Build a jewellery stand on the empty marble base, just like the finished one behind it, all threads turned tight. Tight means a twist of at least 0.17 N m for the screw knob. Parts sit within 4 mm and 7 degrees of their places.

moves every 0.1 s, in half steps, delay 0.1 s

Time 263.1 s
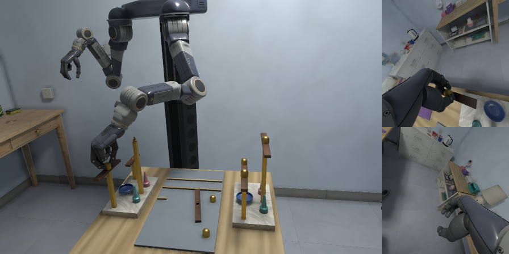C520 R341552611500600500432500427030t515524625i524570626m507569625r490540566l479539559e381567662 L425602453500600499587500548012t524467624i525440626m505442624r490458556l478458551e499559523

Lt500502500i500498500m500498500
L501498502500498500500t500503500i500497500m500497500
L502500501502464499500t500504500i500496500m500496500
L502500501502426499500t495506500i499493499m501493500r500500503l501501502
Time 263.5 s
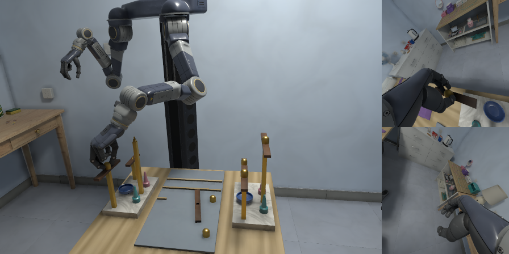C520 R341552611500600500432500427030t515524625i524570626m507569625r490540566l479539559e381567662 L425602453500600500585500552018t525471624i526437626m505439624r490459557l478459552e499559523

L501498504500408500500t493503501i499495500r500501504l501502503
L499498502498406499500t493501501i499497500m501496501r499499505l501501505
L500498500498432499500t495500500r500501505e472508506
L502498499498472501500r500501504l500500503
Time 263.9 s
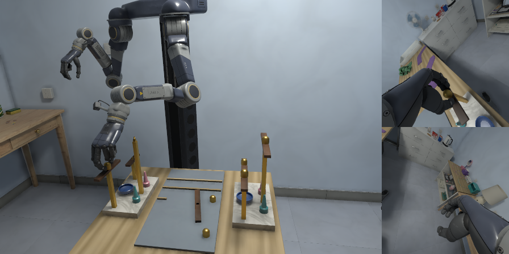C520 R341552612500600500432500427030t515524625i524570626m507569625r490540566l479539559e381567662 L425602454500600500532500595028t517474625i524431626m506432625r490459562l479461557e492565530

Lr500501503
Lt499500500r500500502l500500502
hold
hold
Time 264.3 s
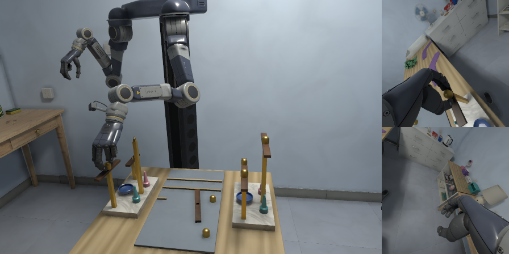C520 R341552611500600500432500427030t515524625i524570626m507569625r490540566l479539559e380567662 L425602453500600500530500595028t516475624i524431626m506432625r490460565l478461559e492565530

hold
L501486502t500503500i499497500m500497500
L501474502
L502472501i500498500
L502474501
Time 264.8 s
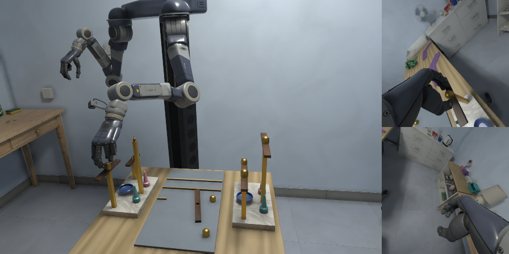C520 R341552611500600500432500427030t515524625i524570626m507569625r490540566l479539559e380567662 L425599454500600500530500595033t515477624i523429626m506429625r490460566l479461559e492565529

L502482501
hold
hold
hold
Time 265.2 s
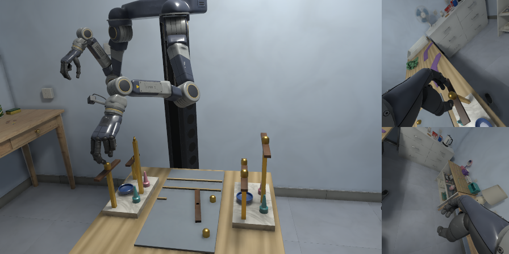C520 R341552611500600500432500427030t515524625i524570626m507569625r490540566l479539559e381567662 L425596454500600500530500595034t515477624i524429626m506429625r490460566l479461559e492564528

Lt500501500i500498500
Lt499508502i498490502m499509494
Lt500521502i496478502m499520479
Lt500529499i495472498m500526461
Lt500525497i494478496m500517458
Lt500515497i495489496m501506474
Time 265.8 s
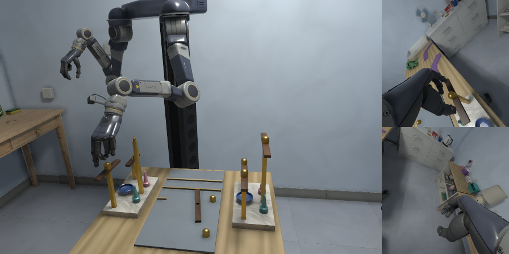C520 R341552611500600500432500427030t515524625i524570626m507569625r490540566l479539559e380567662 L425596454500600500530500595054t515497626i520405627m505451602r490460566l479461559e492564528

Lm501501491
Lm500500497
hold
L501498502499500498500t500492501i499508500
L501498502498502494500t500489501i499511500
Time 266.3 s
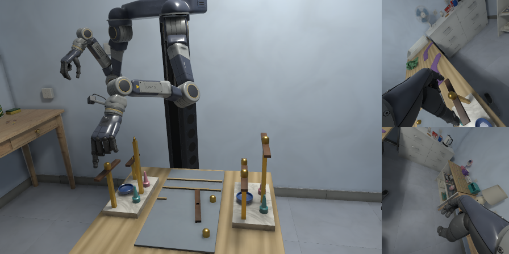C520 R341552611500600500432500427030t515524625i524570626m507569625r490540566l479539559e380567662 L425596454500600500530500595069t515512623i515398625m506457575r490460566l479461559e492564528

L499498502496504487500t500486501i500511500
L497498503492506477500t500488500i500511500
L497498503490508472500t500488500i500512500
L495498504489510468500t500487500i500511500
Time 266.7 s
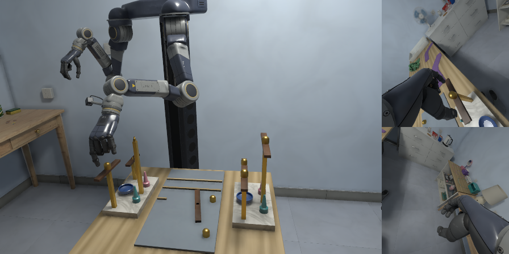C520 R341552611500600500432500427030t515524625i524570626m507569625r490540566l479539559e380567662 L425596454510599496533500594047t515497624i515412625m506457575r490460566l479461559e490563526

L495500504487510468500t500488500i500512500
L497500503487510468500t500490500i500505500
L497500505487510468500t500492500i500506500e486484479
L495500505485510469500t500500499i500505499
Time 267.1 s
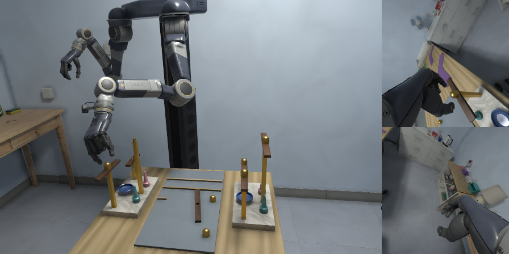C520 R341552611500600500432500427030t515524625i524570626m507569625r490540566l479539559e381567662 L424596454536592484541500591025t515481624i515426626m506457574r490460566l479461559e486560521

L497500505483508469500t501495499i501511498m500500498r500500498l500500498
L497500505483510469500t500501500i500501500m500499500r500500501l501500500
L497500505483510469500t500495500i500503500m500499500r499500500
L497502505483510469500t500499501i500497501m500500501r500500501l500500501
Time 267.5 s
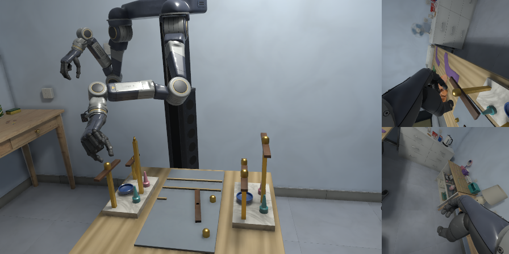C520 R341552611500600500432500427030t515524625i524570626m507569625r490540566l479539559e381567662 L424595454555578470548500588019t515478624i515432625m506457573r490460565l479461559e482558519

L497502505483510469500t500496500i500503500
L499502504483510469500t500501500i500498500m500500501
L499502504482510472500t500501500
L499502504482508474500e486494494
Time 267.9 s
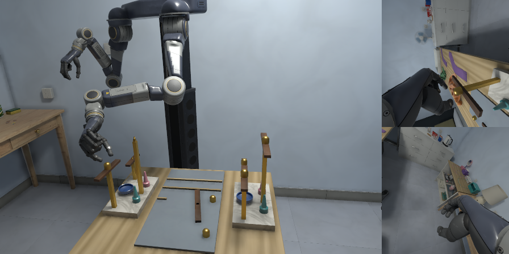C520 R341552611500600500432500427030t515524625i524570626m507569625r490540566l479539559e381567662 L424595454567561458554500584016t515475624i516432625m506457574r490460566l478461559e479557518

L501506504486506479500i499499500
L501512502492504488500
L502514501496502495500
hold
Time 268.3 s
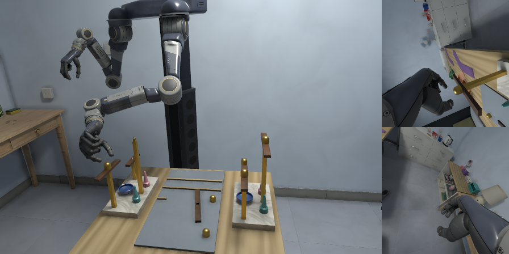C520 R341552611500600500432500427030t515524625i524570626m507569625r490540566l479539559e380567662 L424597454573544448558500582019t515477624i515430625m506457575r490460566l478461559e477557517

hold
hold
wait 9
L504498501
hold
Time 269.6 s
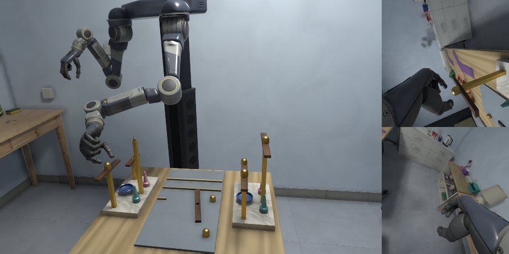C520 R341552611500600500432500427030t515524625i524570626m507569625r490540566l479539559e380567662 L424597454573544448558500581019t515477624i515430625m506457575r490460566l478461559e477557518

L502500501
hold
hold
L502506501
L502516501
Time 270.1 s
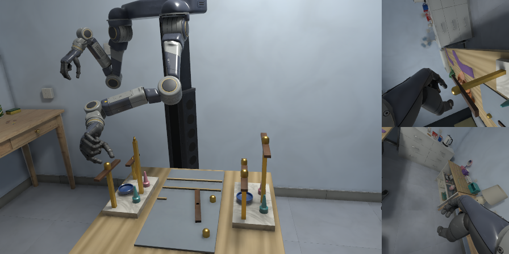C520 R341552611500600500432500427030t515524625i524570626m507569625r490540566l479539559e380567662 L424597454573544448558500581019t515477624i515430625m506457575r490460566l478461559e477557518

L502522501
L502522501
L502518499
L502512499
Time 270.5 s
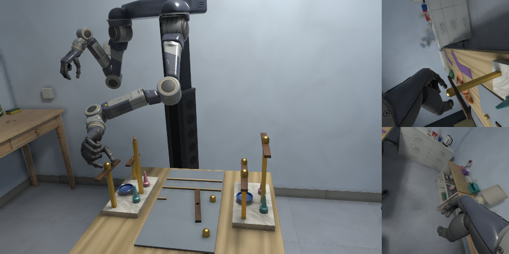C520 R341552611500600500432500427030t515524625i524570626m507569625r490540566l479539559e380567662 L424602454573544448558500581019t515477624i515430625m506457575r490460566l478461559e476558519

hold
hold
hold
Lt500495500i500504500
hold
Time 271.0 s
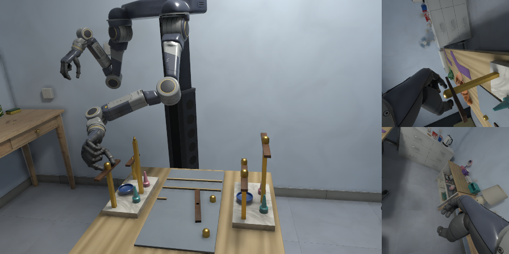C520 R341552612500600500432500427030t515524625i524570626m507569625r490540566l479539559e380567662 L424603454573544448558500581019t515477624i515430625m506457575r490460566l478461559e475558519

Lt500495500i500504500
Lt500496500i500504500
Lt500496500i500504500
Lt500496500i500505500
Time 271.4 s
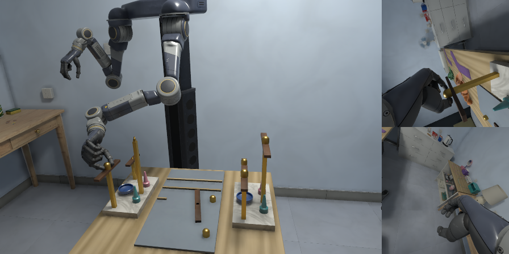C520 R341552611500600500432500427030t515524625i524570626m507569625r490540566l479539559e380567662 L424603454573544448558500581010t515471624i515435625m506457574r490460566l478461559e475558519

Lt500496499i500504499
Lt501487496i502513496m500500497r500499498l500500498
Lt502478492i504522492r500500497
L501500502500502500500t502476490i504524490m500500497l501500497
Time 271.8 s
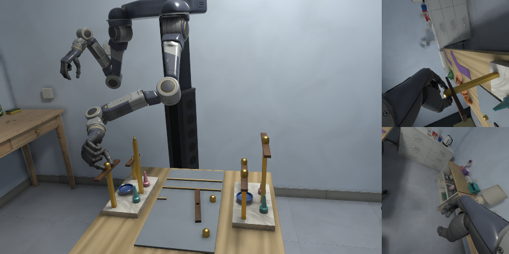C520 R341552611500600500432500427030t515524625i524570626m507569625r490540566l479539559e380567662 L424603454573544448558500581007t515468624i516437625m506456572r490460564l478461558e475558519

L503500503500514500500t502475491i504525490m500500497r500500497
L505498505500526500500t502476491m500500497r500500497l501499498
L507498504500530500500m500500497r500500497l501499498e555506505
L505500505500530500500m500500497r500500497l500500498
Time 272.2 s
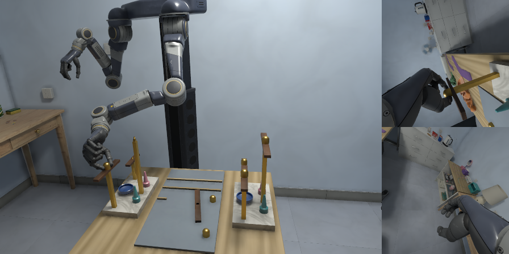C520 R341552612500600500432500426030t515524625i524570626m507569625r490540566l479539559e380567662 L424603454566544439568500573006t517468624i518437626m506456569r490460561l479460555e481559520

L505500505500532500500m500500497l500500498
L505500505500530500500i502526489m500500497r500499497l500500498
L503500503500518500500
Lt500478492m500499497l500499498
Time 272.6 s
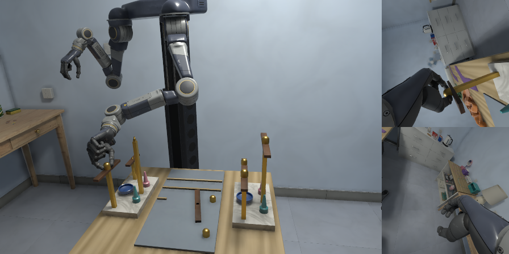C520 R341552612500600500432500427030t515524625i524570626m507569625r490540566l479539559e380567662 L424603455551544426582500557006t517467624i517436626m506456565r491459558l479460553e493560522

Lr499499499
hold
hold
Lr500498499l500499500
L502500501500508500500
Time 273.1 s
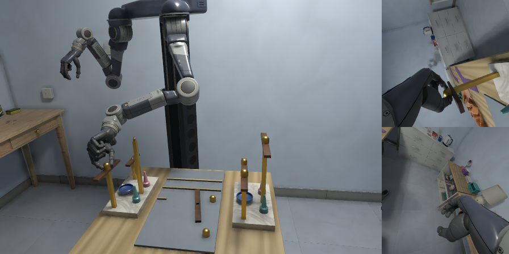C520 R341552611500600500432500427030t515524625i524570626m507569625r490540566l479539559e380567662 L424603455551544426583500556006t517467624i516436626m506455563r490458557l478459551e494560522

L505500503500520500500
L505498503500528500500
L507498502501530502500
L509498502501528502500t500485495i502518493
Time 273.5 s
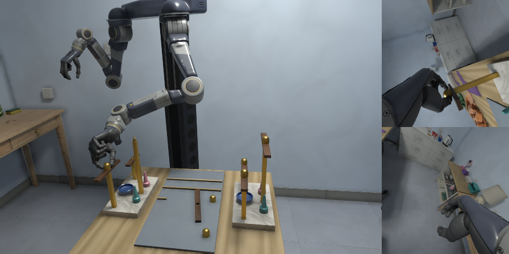C520 R341552612500600500432500427030t515524625i524570626m507569625r490540566l479539559e380567662 L424603455539544419590500543006t516467624i517437625m506455563r490457556l478458551e503558523

L507498502500528500500t500488497i501516495e543474490
L506498500500530500500i499502500
L508498498500528500500t500494498m500500501r500501501l500501500
L506500498500522500500t500492497i501505498m500500502l501501501
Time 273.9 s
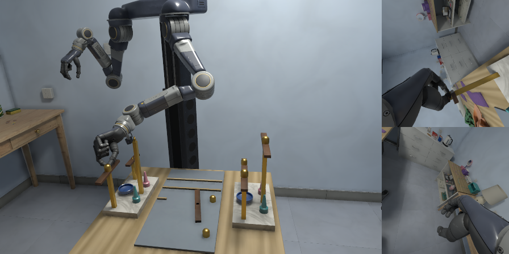C520 R341552612500600500432500427030t515524625i524570626m507569625r490540566l479539559e381567662 L424603455520544412598500522000t517460622i517448622m506455563r490457556l478458551e513553522

L503500497t500490497i501507498r500501502
Lt500490497i501508497
Lt501488496i502510496l500500501
Lt501486495i502511495
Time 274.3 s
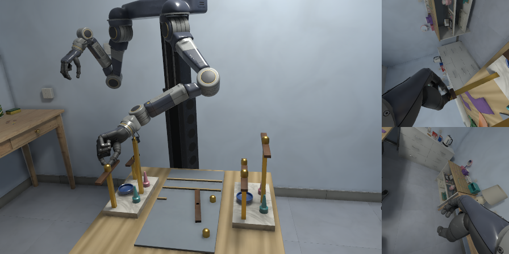C520 R341552612500600500432500427030t515524625i524570626m507569625r490540566l479539559e380567662 L425603456513544411599500515000t516459622i517448623m506455565r490458558l479459552e515551522

L502500499500500500500t501485494i502512495r500500499
Lt501485493i502513494l500500499
Lt502484493m500500499r500499499
Lt502484492i503514493
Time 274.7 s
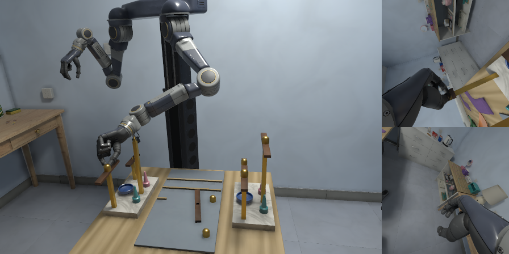C520 R341552611500600500432500426030t515524625i524570626m507569625r490540566l479539559e380567662 L425604456513544411599500514000t516458622i517448623m506455564r490458557l478459552e515551522

Li503515492r499499499
Lt501487493i502512494m500499498r499499498l500499499
Lt501491495i501508496
L500498500t500499498i500500499m500501501r500501501l501501501
Lt499512501i498488502m500502507r500502506l501502505
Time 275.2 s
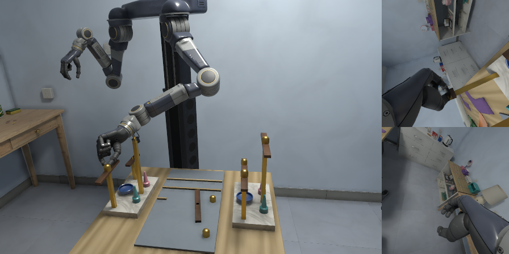C520 R341552611500600500432500427030t515524625i524570626m507569625r490540566l479539559e380567662 L425603456513544411599500515000t517459621i520449623m506454562r489457555l478458551e515551522

Lt498520503i497480504m500502511r500501507l501503506
Li497482503r500501504l501501506
Li498491501m500500505r500500502
Lt500502500i499498500r500500502l500500502
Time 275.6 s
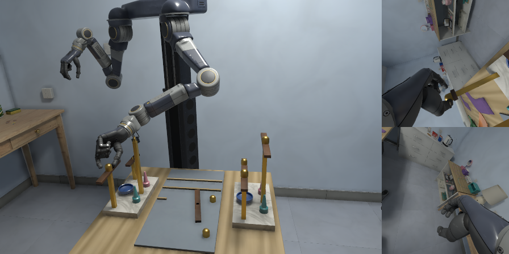C520 R341552611500600500432500427030t515524625i524570626m507569625r490540566l479539559e381567662 L425603455513544411599500515019t515477624i516429626m506457573r490459562l479461558e515551521

Li499501500r500500502
Lt500498500r500500502l500500501
hold
Lr500501501
Lr500501501
hold
L502498499500498500500t500501501i500499500
L504498493500486500500
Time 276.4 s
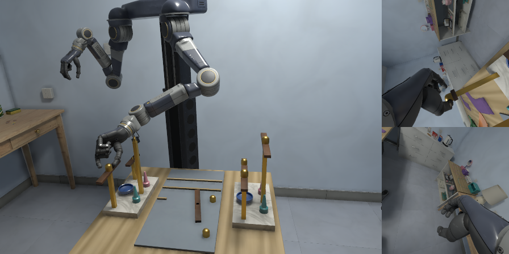C520 R341552611500600500432500427030t515524625i524570626m507569625r490540566l479539559e381567662 L425603455513544411599500515018t515476624i515429626m506457574r490460566l478461560e515551521

L506498484498476501500
L505498482498472501500
L506496484500470500500
L502496491500466500500
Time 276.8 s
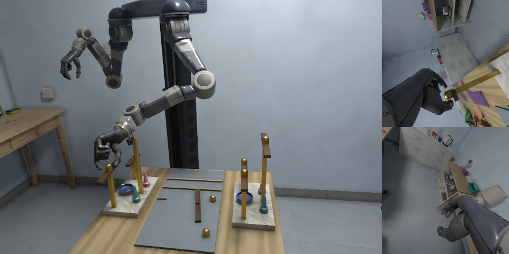C520 R341552611500600500432500427030t515524625i524570626m507569625r490540566l479539559e381567662 L426603452526544414596500530020t515477625i515428626m506457574r490460566l478461560e510555522

L497498497500464500500
L496500499500464500500
L498500499498462501500
L498498499498462501500
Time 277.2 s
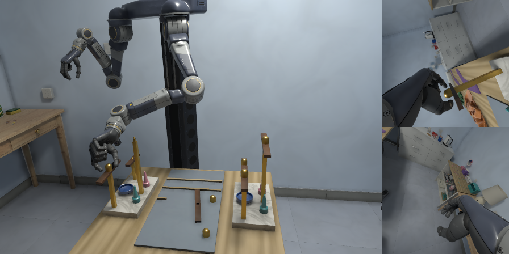C520 R341552611500600500432500427030t515524625i524570626m507569625r490540566l479539559e381567662 L426603451548544424584500554020t515477625i515428626m506457574r490460566l478461560e497559522

L498498499500462500500e429492482
L498498499500462500500
L498498499500468500500
L498498499500482500500
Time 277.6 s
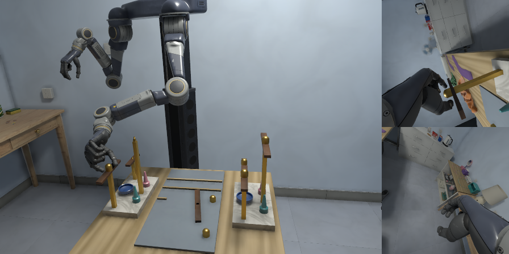C520 R341552611500600500432500427030t515524625i524570626m507569625r490540566l479539559e381567662 L426603451569544442564500576020t515477625i515428626m506457574r490460566l478461560e482558519

hold
hold
hold
L502498501
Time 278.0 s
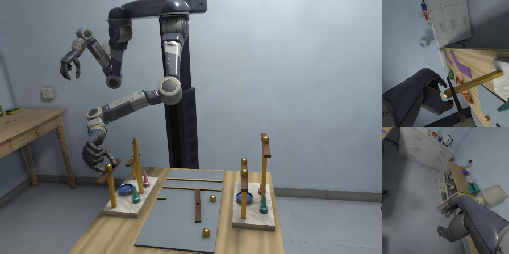C520 R341552612500600500432500427030t515524625i524570626m507569625r490540566l479539559e381567662 L426603451573544448558500581020t515477625i515428626m506457574r490460566l478461560e477558519

Lt501493500i500506500
L502500501
Lt500493500i500506500
L502500499t499494500i500506500
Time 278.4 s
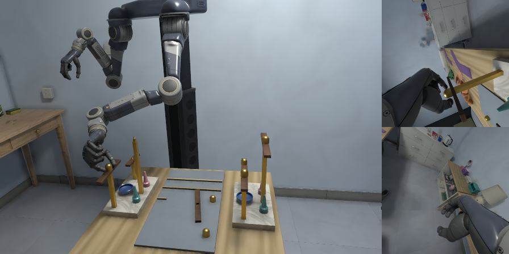C520 R341552611500600500432500427030t515524625i524570626m507569625r490540566l479539559e381567662 L426603451573544448558500581013t515472625i515432626m506457574r490460566l478461560e477558519

Lt499494500i500506500
Lt500496499i500505499
Lt501491497i501510497m500500498r500500498l501500498
Lt502485495i503515495m500500497r500500497
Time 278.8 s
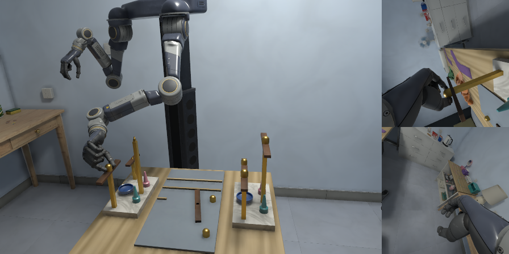C520 R341552612500600500432500427030t515524625i524570626m507569625r490540566l479539559e381567662 L426603451573544448558500581008t515470625i515436626m506457574r490460566l478461560e477558519

Lt502484495i503515495m500500497r500500497l501500497
Lm500500497r500500497
Lm500500497r500500497l501500497
L501500504m500500497r500500497
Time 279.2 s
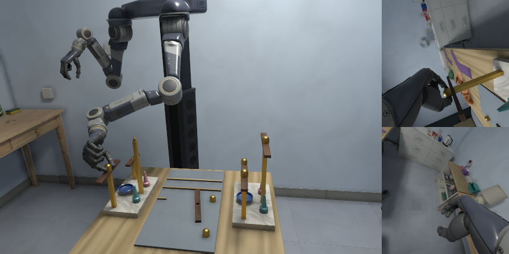C520 R341552612500600500432500427030t515524625i524570626m507569625r490540566l479539559e381567662 L426603451573544448558500581007t516468625i516437626m506457570r490460562l479461556e477558519

L502500506
L500500506t501486495m500500497r500499497l500500498
L500500506
L498500509i502515495m500500497r500499498l500499498
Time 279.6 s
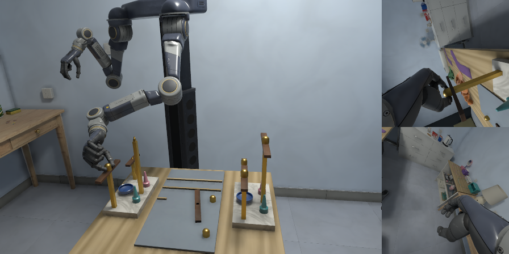C520 R341552612500600500432500427030t515524625i524570626m507569625r490540566l479539559e381567662 L426603452573544448558500581006t516468624i516437626m506457567r490459558l479461553e477558519

L496500509
L498500509m500499498r500499499l500499499
L500500506
L500500506
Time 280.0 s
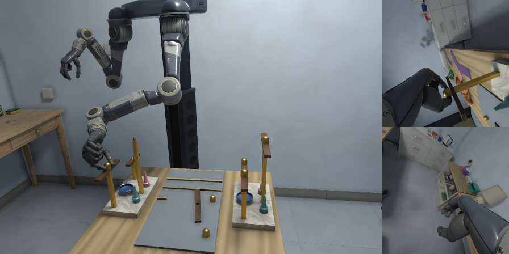C520 R341552612500600500432500427030t515524625i524570626m507569625r490540566l479539559e381567662 L425603454573544448558500581007t516468624i516437626m507456564r490458557l478459552e476558519

Lm500499499r499499499l500499499
hold
hold
Lt501482494i502518493
L502498501500502500500t503471488i505529487m500501501r500500501l500500501
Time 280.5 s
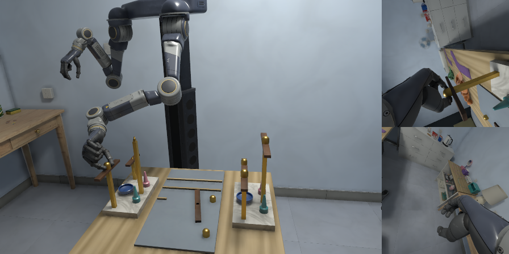C520 R341552612500600500432500427030t515524625i524570626m507569625r490540566l479539559e381567662 L425603454573544448558500581007t516468624i516437626m507455563r490458556l478458551e476558519

L503498503500512500500t505464483i507535482
L505498503500524500500r500499500
L507498504500530500500t504465483i507535482m500499499l501500499
L505498505498532501500e558506507
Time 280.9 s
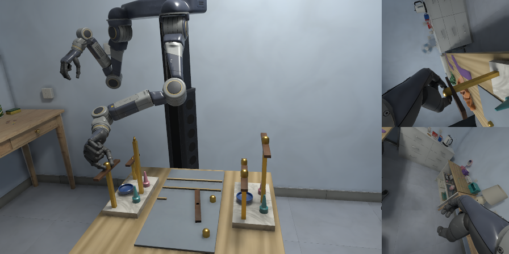C520 R341552611500600500432500426030t515524625i524570626m507569625r490540566l479539559e381567662 L425603454566544439568500574000t516459621i517448622m507456564r490457557l478458552e481559521

L498500509500534500500t504477488i504520490r500500499
L500500508500532500500t506477488i504521488
L500500508500530500500
L501500510500528500500t508477488i505524486
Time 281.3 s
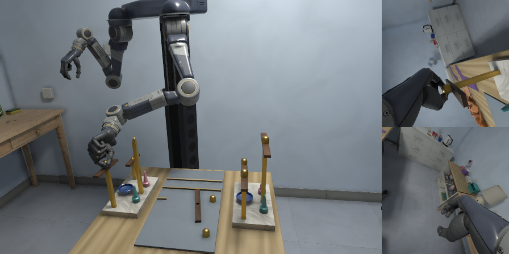C520 R341552611500600500432500427030t515524625i524570626m507569625r490540566l479539559e380567662 L425603453550543425583500556000t511454619i518450622m507455563r490457556l478459551e495560522

L501500510500518500500i505524486
Li505525485
Li506526484
hold
Lt510478489
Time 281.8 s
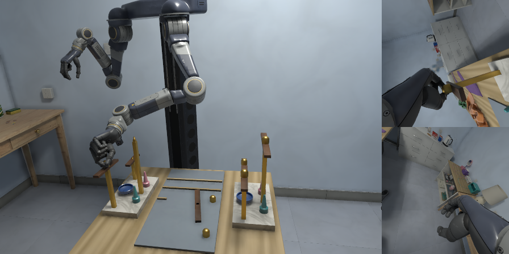C520 R341552611500600500432500427030t515524625i524570626m507569625r490540566l479539559e380567662 L425603453542543420588500547000t509452619i517450622m507455563r490457556l478459551e501559523

Lt506486494i503516492
Lt501498499i500503499
Lt501502500i500499500
Lt501504500i500499499
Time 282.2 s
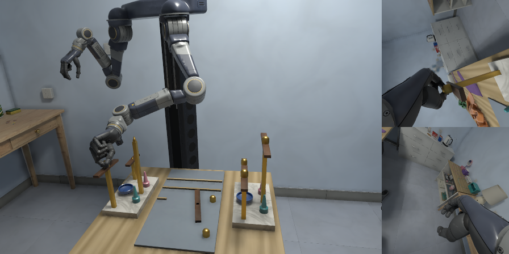C520 R341552611500600500432500427030t515524625i524570626m507569625r490540566l479539559e380567662 L425603453542543420588500547000t508451619i517449623m507455563r490457556l478459551e501559523

Lt502504500i500498499
Lt502509502i499494501m500500502r500501501l500501501
L499500504t504516504i499487502m500499504r500501502l501503503
Lt505516504i499484502m500501505r500502506l500502505
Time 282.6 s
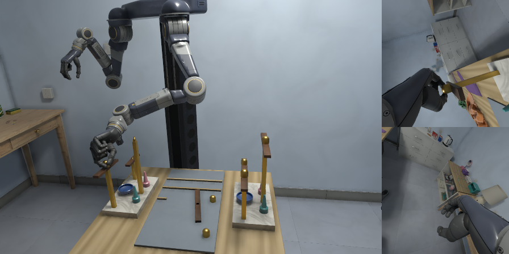C520 R341552611500600500432500427030t515524625i524570626m507569625r490540566l479539559e380567662 L425603454542543420588500547000t509457619i516443623m507455563r490457556l478459551e501560524

Lt504512503m500502507r500501504
Lt503506502i499497501l500500502
Lt502503501i500502500m500501505r500500502l501499503
Li500503500
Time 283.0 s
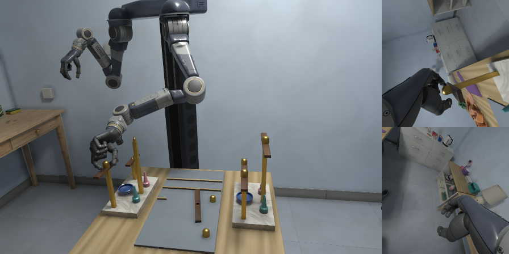C520 R341552612500600500432500427030t515524625i524570626m507569625r490540566l479539559e380567662 L425603454542543420589500546017t514474624i515429625m507457571r490459561l478461556e501560524

Lt501501500r500500502
Lm499500501r500500502l500500502
L499498504501494502500r500500502
L492498508501484502500r500500502
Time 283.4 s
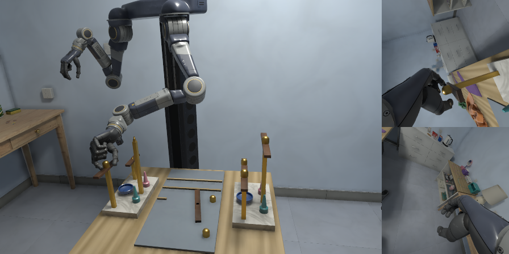C520 R341552611500600500432500427030t515524625i524570626m507569625r490540566l479539559e380567662 L425603454542543420589500546016t515475624i515431625m506457573r490459564l479460558e501559524

L487500514500476500500l501501500
L486500516499474498500r500501501
L489500511500472500500
L494498502500468500500
